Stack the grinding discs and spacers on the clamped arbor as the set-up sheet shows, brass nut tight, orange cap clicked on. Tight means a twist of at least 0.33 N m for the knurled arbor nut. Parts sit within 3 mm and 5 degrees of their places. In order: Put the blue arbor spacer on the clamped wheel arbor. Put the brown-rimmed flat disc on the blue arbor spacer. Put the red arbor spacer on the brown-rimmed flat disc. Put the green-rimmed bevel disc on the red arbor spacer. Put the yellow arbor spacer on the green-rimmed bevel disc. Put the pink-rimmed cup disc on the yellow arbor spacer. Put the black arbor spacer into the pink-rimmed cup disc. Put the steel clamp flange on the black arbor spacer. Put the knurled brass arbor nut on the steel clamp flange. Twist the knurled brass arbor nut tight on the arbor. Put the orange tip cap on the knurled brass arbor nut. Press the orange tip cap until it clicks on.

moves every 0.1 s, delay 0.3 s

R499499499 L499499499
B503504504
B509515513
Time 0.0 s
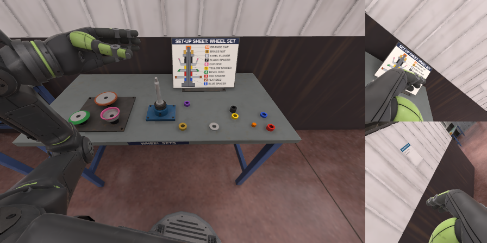C548 R609496334489515598599500511096t515488623i521606624m504606625r487607622l472604602e632538246 L474522325599509514514497401096t515512623i521394624m504394625r487393622l472396602e416593300

B516529524
B522540532
B524544536
R496499503 B522539533
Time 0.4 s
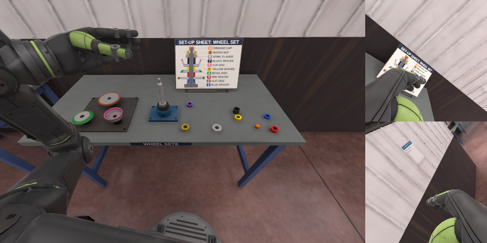C548 R609497334489515598599501511096t515488623i521606624m504606625r487607622l472604602e631538246 L473521326599509514514497401096t515512623i521394624m504394625r487393622l472396602e416593301

B516529524
B508514512
hold
hold
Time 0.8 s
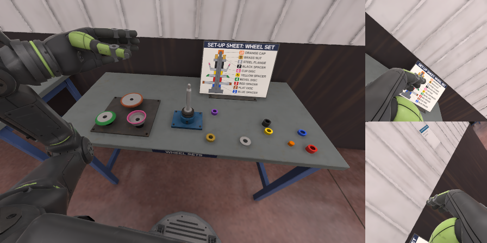C548 R609496334489516598599500511096t515488623i521606624m504606625r487607622l472604602e636537242 L474523325599508514514496401096t515512623i521394624m504394625r487393622l472396602e421593297

hold
hold
hold
hold
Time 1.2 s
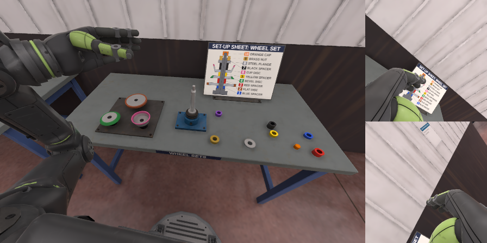C548 R610496333490515598599501510096t515488623i521606624m504606625r487607622l472604602e632538246 L474521325599509514514497401096t515512623i521394624m504394625r487393622l472396602e415592301

hold
hold
hold
hold
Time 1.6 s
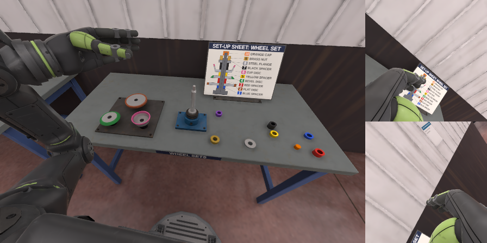C548 R609496334489516598599500511096t515488623i521606624m504606625r487607622l472604602e633538246 L474522326599508514514496401096t515512623i521394624m504394625r487393622l472396602e417593299

Rm500497500
Ri498500500m500480498r500487501l500497502
Ri496500500m501453483r500460494l502476507
Ri495500500m502444459r502439468l506444494
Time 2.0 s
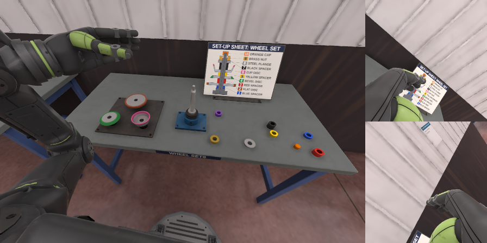C548 R609496334489515598599501511096t515488623i521606624m504606625r487607622l472604602e632538246 L474522325599509514514497401096t515512623i521394624m504394625r487393622l472396602e416593300

Rm502461454r503450451l507439465
Ri498500500m501485468r502476453l504463454
Rr501496474l501491465
Rm500500496r500500491l500500488
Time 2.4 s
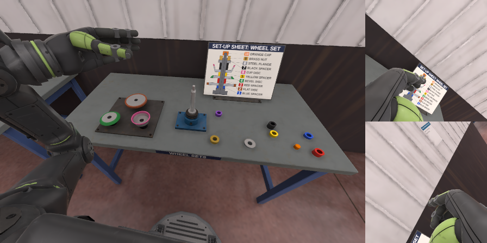C548 R609496334489515598599501511075t515488623i517605624m505550597r488552603l476560605e632538246 L474522325599509514514497401096t515512623i521394624m504394625r487393622l472396602e416593300

R499499499l501500498
Rl501500498 Lt500502500i500497499m500499500
Rl500501497 Lt500509496i500490495m500494497r500497499l500499499
Lt500516491i500483489m500487492r500492495l499494496
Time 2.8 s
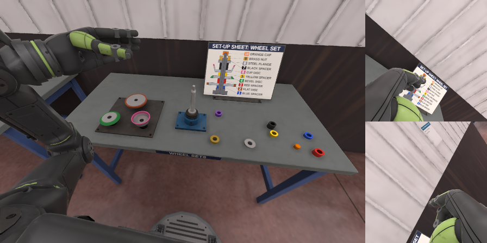C548 R609496334489515598599501511072t515488623i515606624m506544575r490540567l478538563e632538246 L474522325599509514514497401096t515512623i521394624m504394625r487393622l472396602e416593300

Rl500501499 Lt503519487i500480485m500480486r500482488l498487490
Lt500516488m500486489r500481486l498484486
Lt500509492i500491492m500491493l498485485
Lt498504496m500494495r500493494l499491490
Lt497501498r500497497
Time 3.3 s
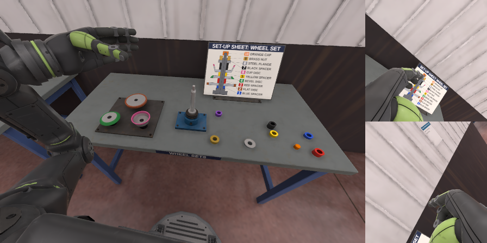C548 R609497334489515598599501511072t515488623i515606624m506544574r490540567l478539560e632538246 L474522325599509514514497401096t516527615i521379615m504381618r487384616l471390599e416593300

Rt500502501i500498501 Lt500498501i500504503m500502502r500503502l501501501
R501504499t500512501i500489501 L498503501t501496504i500506505m500505504r500505504l501502502
R503511499499500500500i500488501 L495508505499499501500t501496505m500505505
R508523500496500499500t500513501i500487500 L490516513498497504500t500496504i500501501m500501501r500503503
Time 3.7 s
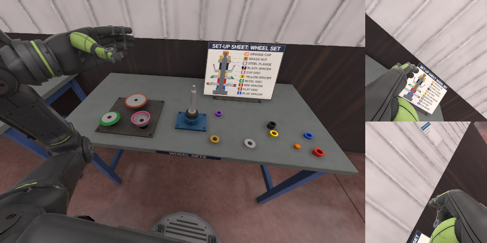C548 R609497334489515598599501511072t515488623i515606624m506544574r490540567l478539560e632538246 L474522325599509514514497401096t515536607i521370607m504370609r487370605l470378587e416593300

R513536501494499499500i500488500 L486525520498496506500t500496502i500503502m500502501r500501501
R516545501493499499500t500506498i500488500 L483532524497495507500t500499501i500501501
R517548501492499499500t500509499i500494500 L482535526496494508500t500497501i500504502m500503501
R517548502491499498500t500502500 L482536528496493509500t500503498i500500499m500500501
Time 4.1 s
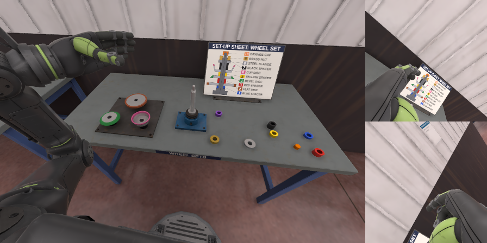C548 R612504335489519598599500511050t515502625i516590625m506544574r490540567l478539560e634542241 L471528330598513516517495402096t515531612i521375612m504375613r487375610l472382591e415597295

R517549502490499498500t500506501i500492500m500500499r500500499l501500499 L482536528496493510500t500502498i500499499
R517549502489499499500t500505500i500498500m500499500l501500500 L481535528495493511500t500501500i500498499m500499500e494506488
R517549502488499499500t500508500i500494500m500500499l500500499 L481535528494492512500
R517549503488499498500t500499500i500502500l500499500 L482536528495491512500
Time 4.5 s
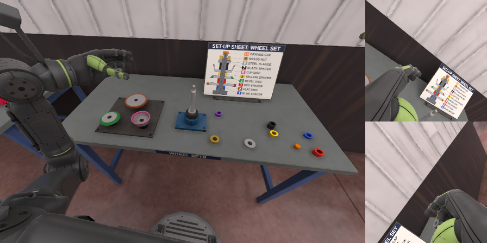C548 R618524336489530595599500512039t515509624i516582625m506544574r490540567l478539560e636546233 L464542341594524522525493403096t515529612i521379613m504377614r487376610l472382591e412603288

R517549503488499498500t499500500m500500501 L482536528495491512500
R518548502488499498500m500500501l500500501 L483535528495491512500
R518548502489499498500t500501500 L483535528495491512500
R518549503488499498500 L482536528494491512500
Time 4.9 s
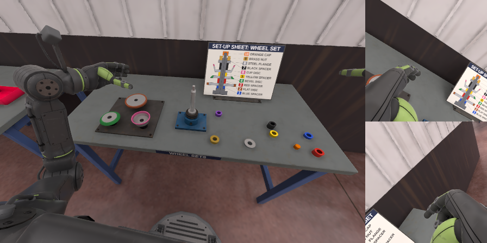C548 R626547337488546588599500514031t515514625i516577625m506544573r490540566l479539559e636549226 L456559354586542530537491408096t515530613i521377612m504376614r487376610l472382591e409605283

R517548503488499498500 L482536528494491512500
R517548503489499498500 L483535529495492512500
R518548503489499498500 L483535529495492512500
R518549503489499498500e500505510 L482535529495492511500
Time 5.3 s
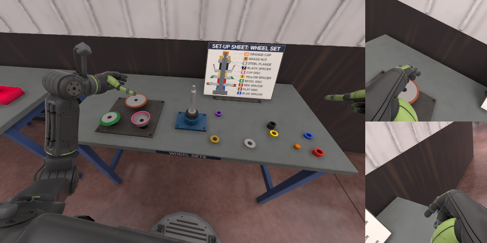C548 R634569338488561578599499516033t515514625i516579625m506544574r490540566l478539560e636551224 L448575367572559536550491414096t515530613i521377612m504376614r487376610l472382591e407604282

R518549503490499498500 L482535529496492510500
R518547504491500498500 L483535528497493510500
R519548503491500498500 L484535528497493509500
R518544502492499499500 L485532526497494507500
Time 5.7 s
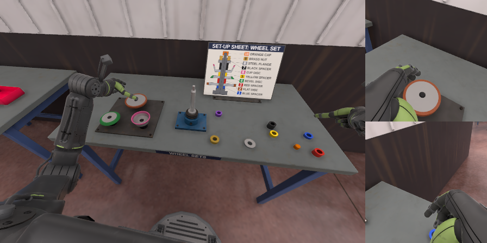C548 R642592339488574566598500518033t515514625i516579625m506544574r490540566l478539560e636554228 L439592380556573538561494421096t515530613i521377612m504376614r487376610l472382591e408603284

R516537502494500499500 L487527523497495506500
R513526501496500499500 L490519516498497504500
R509516501498500499500 L493511510500498502500
R504506500 L496505504
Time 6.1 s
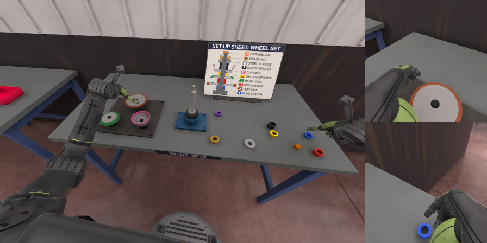C548 R652615341489583555598500519033t515514625i516579625m506544574r490540566l478539560e635560235 L431610394541583538570498429096t515530613i521377612m504376614r487376610l472382591e413601290

hold
R499498499500500500500 L499499499500500500500
hold
hold
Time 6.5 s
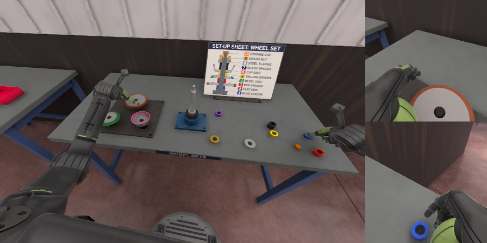C548 R655622341490585552598500519033t515514625i516579625m506544574r490540566l478539560e634561237 L428615398537585538572500430096t515530613i521377612m504376614r487376610l472382591e414601291

hold
hold
R498497499 L499498499
hold
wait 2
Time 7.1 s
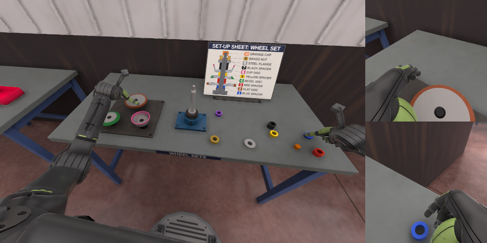C548 R655622341490585552598500519033t515514625i516579625m506544574r490540566l478539560e634561237 L428615398537585538572500430096t515530613i521377612m504376614r487376610l472382591e414601291

R504504502
R507510505
R505514505
R503514504
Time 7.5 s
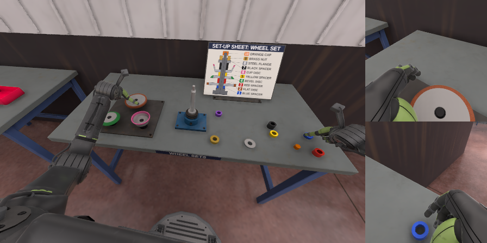C548 R655622341490585552598500519033t515514625i516579625m506544574r490540566l478539560e634561237 L428614398537585538572500430096t515530613i521377612m504376614r487376610l472382591e414601291

R500511503
R499507501
hold
R499501499
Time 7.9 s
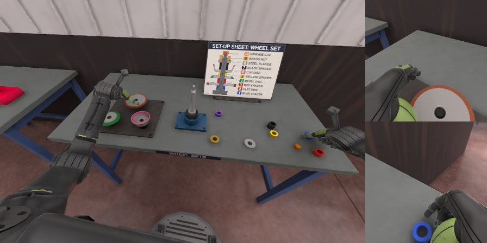C548 R658628344490585552598500519033t515514625i516579625m506544574r490540566l478539560e633564241 L428614398537585538572500430096t515530613i521377612m504376614r487376610l472382591e414601291

hold
hold
Rt499512500i500488500
hold
Rt499508500i500493500
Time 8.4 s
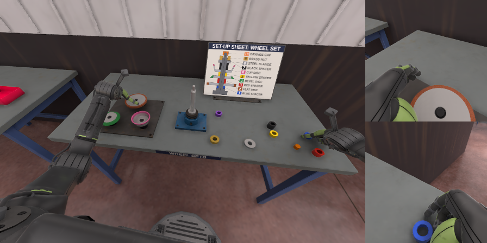C548 R658629344490585552598500519033t516514625i516579625m506544574r490540566l478539560e633565242 L428614398537585538572500430096t515530613i521377612m504376614r487376610l472382591e414601291

Rt499505499i500496499m500500499l501500499
Rt499505498i500496499m500500497r500500497l501500497
R500500499t499506498i500495499
R499497499m500500497r500500497l500500497
R499492499m500500497r500501498
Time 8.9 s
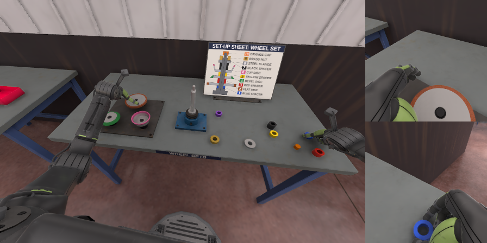C548 R658629344490584552598500519020t517522625i516569625m506544574r490540566l479539559e633565242 L428614398537585538572500430096t515530613i521377612m504376614r487376610l472382591e414601291

R494484500500499500500t500504500m500500497r500501498l500501498
R486475501500497500500
R475470503500495500500r500501499
R465467504500494500500e502489499
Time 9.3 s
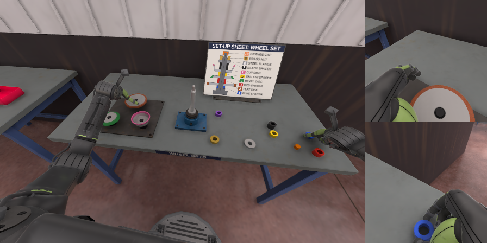C548 R657628344490585552598500519018t516523624i515569625m506544570r490540562l479539556e633564241 L428614398537585538572500430096t515530613i521377612m504376614r487376610l472382591e414601291

R457468506500492500500e501490502
R454470506500491500500e500493504
R453473507500490500500e499496507
R453474507500489500500e499494508
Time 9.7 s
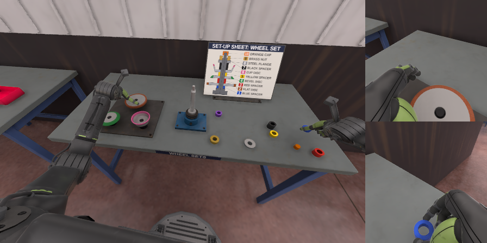C548 R642614346485585551596500528019t516523624i515569625m506544568r490541561l479540555e634559240 L428614398537585538572500430096t515530613i521377612m504376614r487376610l472382591e414601291

R452476507500489500500e498497510
R451476507500489500500e497497513
R451478507500488500500
R451478507500488500500
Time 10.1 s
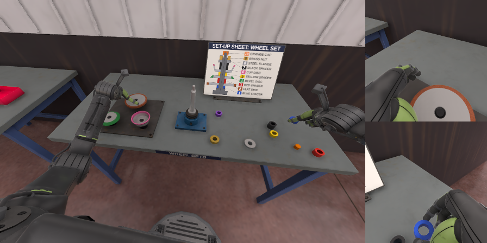C548 R622602350478585548590500543019t516523624i515569625m506544568r490541561l479540555e634557243 L428614398537585538572500430096t515530613i521377612m504376614r487376610l472382591e414601291

R451478507500488500500
R451478507500488500500
R451479507500488501500
R451479507500488501500
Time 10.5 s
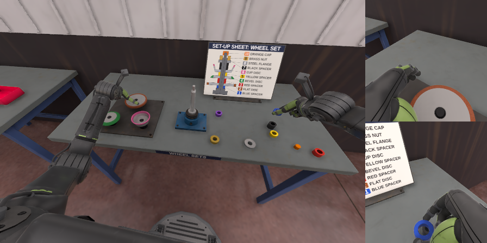C548 R600593353470585543581499558019t516523624i515569625m506544568r490541561l479540555e631556250 L428614398537585538572500430096t515530613i521377612m504376614r487376610l472382591e414601291

R451480507500488500500
R451479507500488500500e485491528
R451480507500488500500
R450480507500489500500
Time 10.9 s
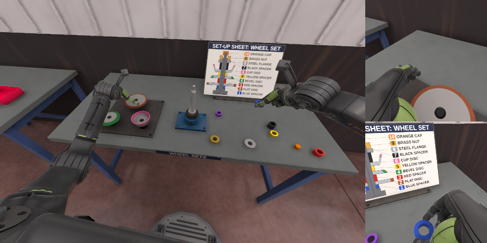C548 R581586355463585538571500570019t516523624i515569625m506544568r490541561l479540555e628555258 L428614398537585538572500430096t515530613i521377612m504376614r487376610l472382591e414601291

R450480507500489500500
R450480508501489500500
R451481507501490501500
R450482507500491501500
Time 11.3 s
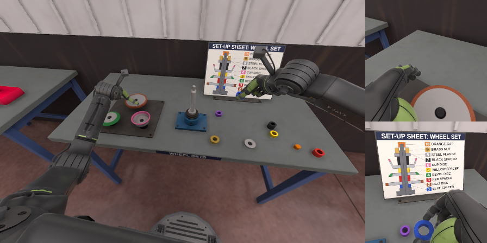C548 R559578359457585530558500582019t516523624i515569625m506544568r490541561l479540555e621552270 L428615397537585538572500430096t515530613i521377612m504376614r487376610l472382591e414601291

R453483506500493500500 L500498499
R459486505500494500500
R469490504501495500500
R480495502
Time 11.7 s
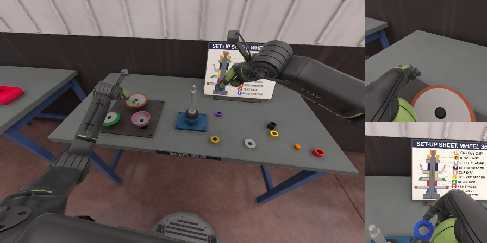C548 R537570362453585524545500589019t516523624i515569625m506544568r490541561l479540555e610548282 L428615397537585538572500430096t515530613i521377612m504376614r487376610l472382591e414601290

R490497500500499501500
R497498499t501504499i500496499
hold
R501499499501500500500
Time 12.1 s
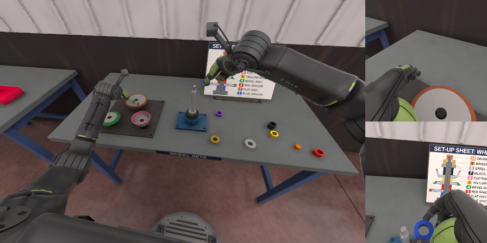C548 R525567364452585521540500592019t516523624i515569625m506544568r490541561l479540555e601545289 L428615397537585538572500430096t515530613i521377612m504376614r487376610l472382591e415601290

hold
hold
hold
hold
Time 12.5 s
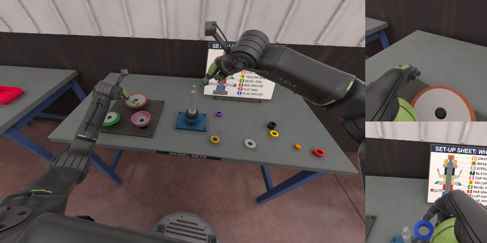C548 R524567364451585521540500592019t516523624i515569625m506544568r490541561l479540555e600545290 L428615397537585538572500430096t515530613i521377612m504376614r487376610l472382591e415601290

R503499498
hold
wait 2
R494499502 L506501501
R486500505 L512505504
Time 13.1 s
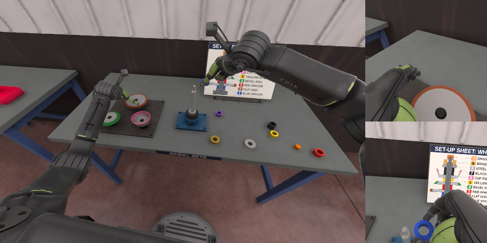C548 R524567364451585521540500592019t516523624i515569625m506544568r490541561l479540555e600545289 L428615397537585538572500430096t515530613i521377612m504376614r487376610l472382591e415601290

R480503508 L515511505
R478508510 L514515505
R485513506 L510514503
R495516501 L505510501
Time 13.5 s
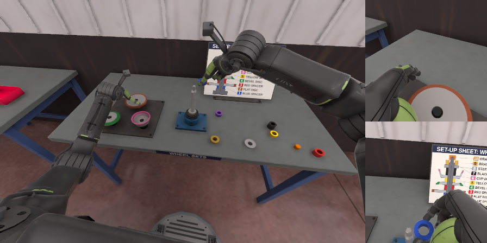C548 R521567365451585521540500592019t516523624i515569625m506544568r490541561l479540555e598545291 L431616399537585538571500430096t515530613i521377612m504376614r487376610l472382591e416601291

R501516499 L502504500
R502516498 L502500499
R501518498
R501522499
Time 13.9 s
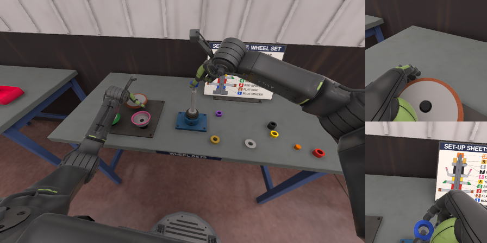C548 R515573368451585521540500592019t516523624i515569625m506544568r490541561l479540555e592548294 L435623400537585538572500430096t515530613i521377612m504376614r487376610l472382591e420603292

R501528499
R501534498
R501536498
R501536499
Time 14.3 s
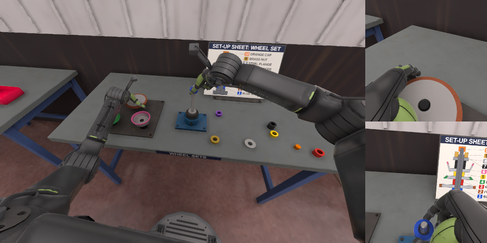C548 R515583368451585521540500592019t517523624i515569625m506544568r490541561l479540555e593554294 L435623400537585538572500430096t515530613i521377612m504376614r487376610l472382591e420603292

R501535499
R500530498
R501522498
R501513499
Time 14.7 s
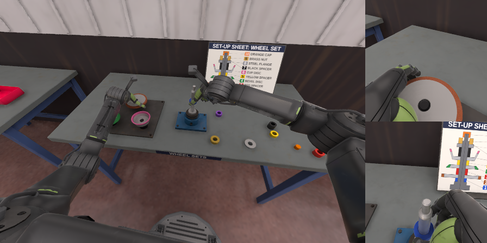C548 R515597368451585521540500592018t517523624i515570625m506544568r490541561l479540555e593560293 L435623400537585538572500430096t515530613i521377612m504376614r487376610l472382591e420603292

R501505499t499502500
hold
hold
hold
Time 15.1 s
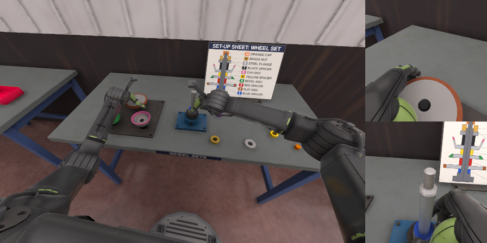C548 R515608368451585521540500592018t517523624i515570625m506544568r490541561l479540555e593566292 L435623400537585538572500430096t515530613i521377612m504376614r487376610l472382591e420603292

hold
L502498498
hold
L501498499
hold
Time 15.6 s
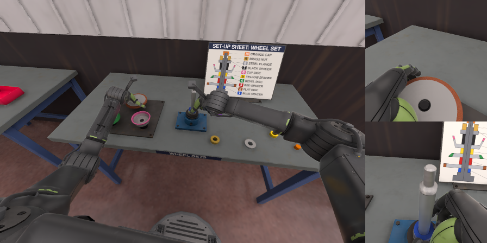C548 R515608368451585521540500592019t516523624i515570625m506544568r490541561l479540555e592566292 L435623400537585538572500430096t515530613i521377612m504376614r487376610l472382591e420603292

L501498499
Ri501496500 Lt500496503i500505505m500507505r500505504l500506506
Rt500501500i500499500 Lt500489507i500511508m500513508r500512508l500512510
Rt500499500i500501500 Lt500488507i500513509m500513508r500512508
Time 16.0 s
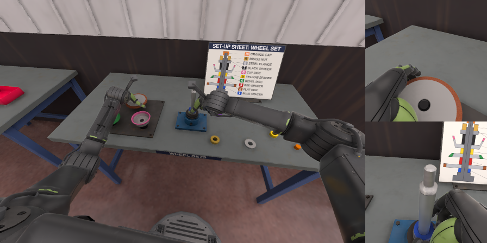C548 R515608368451585521540500592019t516523624i515570625m506544568r490541561l479540555e592566292 L435622400537585538572500430096t515530613i521377612m504376614r487376610l472382591e420603292

Rt500497500i500503500 Lt500494504i500508505m500505504r500510507
Rt500496500i500503500 Lt500504497i500505502m500499500
Lt499498500i499508503m500501499r500504502
Ri500502500m500500503r500500502l500500502 Lt500489504i499511504m500504500
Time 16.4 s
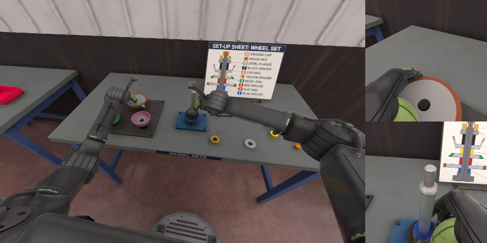C548 R515608368451585521540500592020t516522624i515571625m506544568r490541561l479540555e592566292 L435622400537585538572500430096t515525617i521382618m504387621r487386617l472392600e420603292

Rt499499500m500500504r500499503 Lt500481507i499512504m500505501
R502499498t499495500i500505500m500500504 Lt500484506m500504501
R507497496i500505500m500500503r500499503l500500502 L501499499t500483505i499516506m500507503r500503501l500503502
R514496493 L501498499i499517506
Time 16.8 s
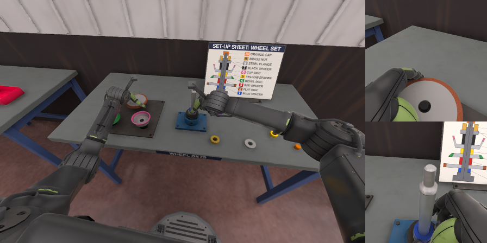C548 R515608368451585521540500592025t516519624i515574625m506543570r490541562l478540556e592566292 L435622400537585538572500430096t515523617i522385619m504389622r487392621l471394601e420603292

R522495490i500502500r500500502 L501493499t498486504r500504501
R530496487500501500500l500500501 L501487499m501508502
R539496483500504500500 L502475498
R545497480500506500500 L505464496501502500500
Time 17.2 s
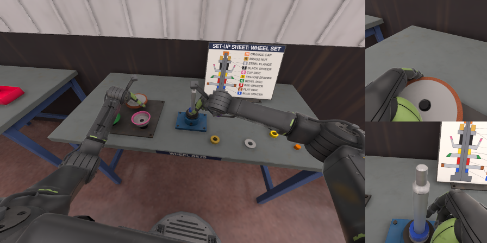C548 R518607367451585521540500592032t515514624i515579625m506543574r490540565l478540558e595566291 L435622400537585538572500430096t517519619i522384619m504389623r487392621l471396602e420603292

R549498479499507500500l501499501 L513457490500505500500t500486503i499516506m501509502r501505502l501501501e494489508
R549500479499508500500 L522459484499507501500t501487503i499507503m500503501r500499500e495490507
R547501480500508500500 L526462481500509501500t500508499i500491498m500495499r500496499l500496498
R529501487500505500500 L518477487500507500500
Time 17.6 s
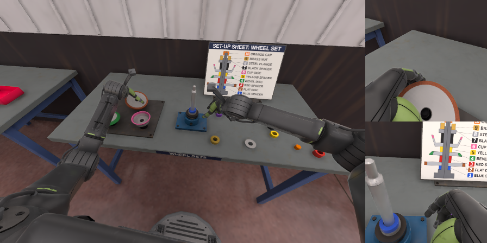C548 R534606360453585524545499589032t515514624i515579625m506543574r490540566l478540559e608565282 L436613400538584538571500429096t515509622i521397624m504395624r487395621l471397603e420601293

R509500495 L507492495r500497499
hold
R499499500500500500500 L499500500500500500500
L499498499
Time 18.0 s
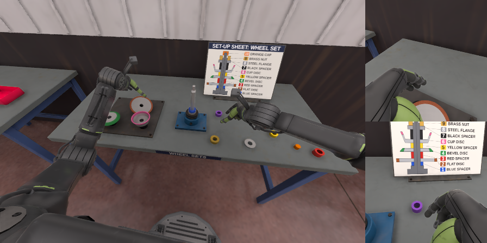C548 R552606353455585528554500584033t515514624i515579625m506543574r490540566l479539560e619564270 L445598394541585533563501422096t515512622i521393624m504393624r487392621l472395602e417598296

hold
hold
hold
hold
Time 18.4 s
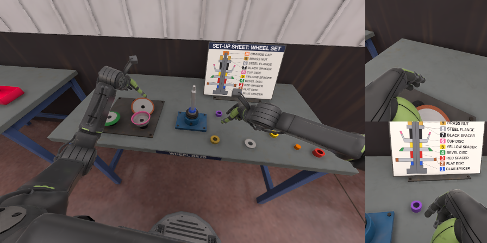C548 R552606353455585528554500584033t515514624i515579625m506543574r490540566l479539560e620564270 L445599393541585533563500422096t515514622i521392623m504392624r487391620l472395602e418598296

hold
R506499496500501500500 L501500498500502500500t500506497i500493495m500492496r500492495l500493495
R515500492500502500500 L501501497500505501500t500514492i500485490m500484490r500486491l500488490
R529501487500504500500 L501502496501510503500t504515491m500487492
